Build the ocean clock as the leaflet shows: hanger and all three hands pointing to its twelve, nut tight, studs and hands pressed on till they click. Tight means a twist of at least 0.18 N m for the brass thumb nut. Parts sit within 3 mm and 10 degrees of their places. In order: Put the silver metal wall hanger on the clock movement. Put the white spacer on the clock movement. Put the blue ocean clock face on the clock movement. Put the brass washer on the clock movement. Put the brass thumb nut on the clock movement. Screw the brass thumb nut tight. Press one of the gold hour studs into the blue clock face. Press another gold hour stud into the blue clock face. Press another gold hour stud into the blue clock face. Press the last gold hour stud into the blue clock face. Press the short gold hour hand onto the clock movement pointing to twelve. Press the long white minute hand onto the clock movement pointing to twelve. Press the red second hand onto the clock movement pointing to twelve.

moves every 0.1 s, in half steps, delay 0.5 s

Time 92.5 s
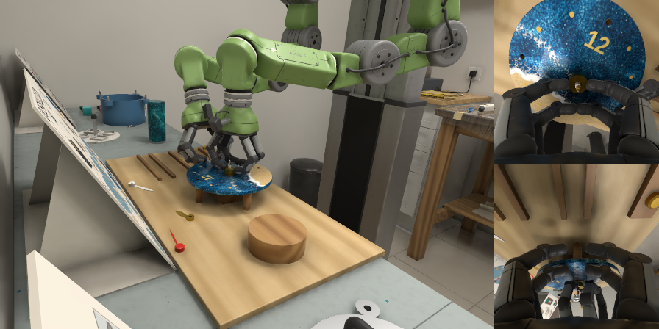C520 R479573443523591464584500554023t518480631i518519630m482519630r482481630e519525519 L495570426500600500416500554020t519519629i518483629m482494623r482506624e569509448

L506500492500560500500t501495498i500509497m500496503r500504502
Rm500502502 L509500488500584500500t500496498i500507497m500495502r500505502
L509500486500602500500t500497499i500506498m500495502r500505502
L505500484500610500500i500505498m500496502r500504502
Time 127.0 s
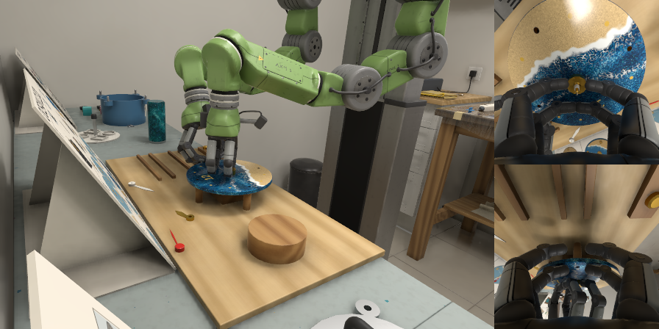C520 R479573443523590464584500554023t518480631i518519630m482520631r482480631e519526519 L488571423500600500493500400020t518518631i518482631m482494627r482505626e561522445

L504500504500534500500i498526484
L502500502i498526484
Li498526484
Li498526484
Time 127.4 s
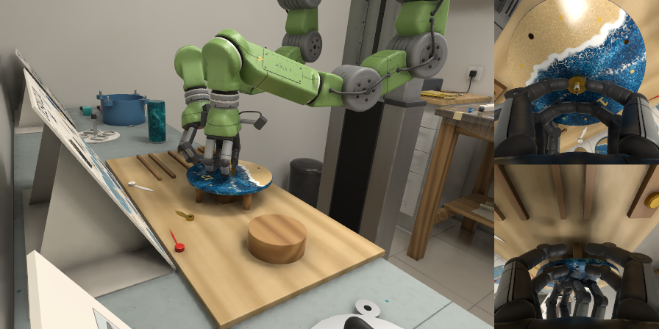C520 R479573443523590464584500554023t518480631i518519630m482519631r482480631e519526519 L488571424500600500466500406020t518518631i518482631m482494627r482505626e561523445

Li498526484
Li498526484
Li498526484
Li498526484
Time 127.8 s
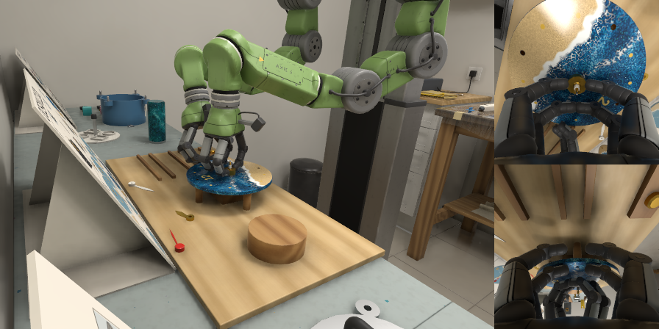C520 R479573443523590464584500554023t518480631i518519630m482520631r482480631e519526519 L488571424500600500453500412020t518518631i518482631m482494627r482505626e561524445

Li498526484
Li498526484
Li498526484
L500500500i498526484
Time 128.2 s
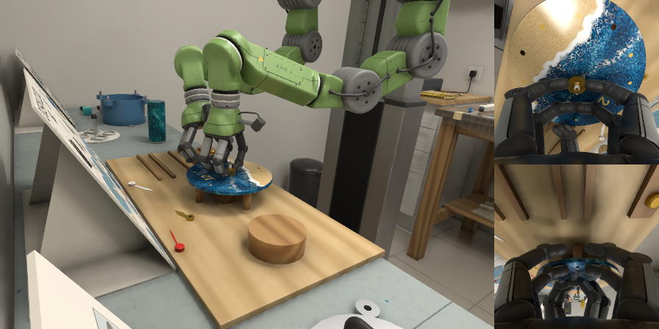C520 R479573443523590464584500554023t518480631i518519630m482520631r482480631e519526519 L488571424500600500453500412020t518518631i518482631m482494627r482505626e561524445

Li498526484
Lt501484490i497526484
Li497526484
Li497526484
Rm500501500 L502500502500514500500i497526484
L504500504500534500500t499487493i497521488m500508495r500492495
L506500506500548500500i497522488
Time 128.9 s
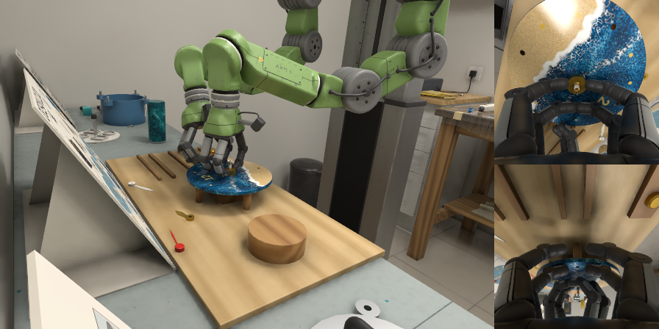C520 R479573443523590464584500554023t518480631i518519630m482520631r482480631e519526519 L488571424500600500453500412020t519517631i518482631m482494627r482505626e561524445

Rr500499501 L508500506500554502500t499485491i497524486m500510493r500490493
Rm500500501 L506500504500542502500t500484490i497526484m500512492r500488492
Rr500499501 L502500506500520500500i497526484
Li497525484
L498500504i497525484
